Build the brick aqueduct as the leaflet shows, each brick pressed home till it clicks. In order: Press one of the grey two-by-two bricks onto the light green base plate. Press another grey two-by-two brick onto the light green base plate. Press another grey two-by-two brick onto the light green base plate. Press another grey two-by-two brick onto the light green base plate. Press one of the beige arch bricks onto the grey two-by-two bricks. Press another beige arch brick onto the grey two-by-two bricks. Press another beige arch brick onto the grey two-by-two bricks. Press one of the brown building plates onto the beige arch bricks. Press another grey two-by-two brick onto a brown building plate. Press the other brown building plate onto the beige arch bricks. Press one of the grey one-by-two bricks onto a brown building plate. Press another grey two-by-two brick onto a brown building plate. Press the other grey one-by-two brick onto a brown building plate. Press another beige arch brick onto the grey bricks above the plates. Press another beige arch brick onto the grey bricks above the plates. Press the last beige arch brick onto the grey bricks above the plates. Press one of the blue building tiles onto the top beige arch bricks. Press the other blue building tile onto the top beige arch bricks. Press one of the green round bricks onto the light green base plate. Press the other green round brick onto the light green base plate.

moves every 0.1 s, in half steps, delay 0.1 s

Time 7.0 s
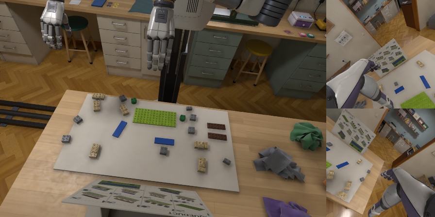C551 R405621436501600496490496401096t515488623i521606624m504606625r487607622l472604602e419519522 L498595385500600500510500600096t515512623i521394624m504394625r487393622l472396602e584559405

R493506439473500496500
R489508427469504497500
R486510421466508498500e447562480
R482512415466512498500e444574479
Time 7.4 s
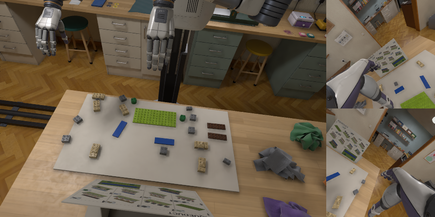C551 R404622422503597477488478403096t515488623i521606624m504606625r487607622l472604602e411528521 L498595385500600500510500600096t515512623i521394624m504394625r487393622l472396602e584559405

R477516415468518498500e442588478
R473524420470524499500e445598471
R470536427474528499500e451604469
R469546433480532500500e456612467
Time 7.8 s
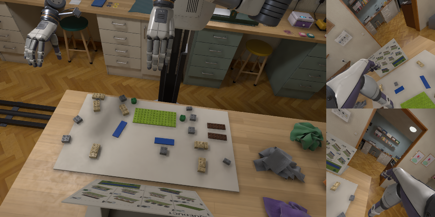C551 R399626405500590457476458413096t515488623i521606624m504606625r487607622l472604602e399544516 L498595385500600500510500600096t515512623i521394624m504394625r487393622l472396602e584559405

R472558441489536499500e463616461
R478572452499536497500e472614454
R485588465509536495500e481616454
R495604478519532493500
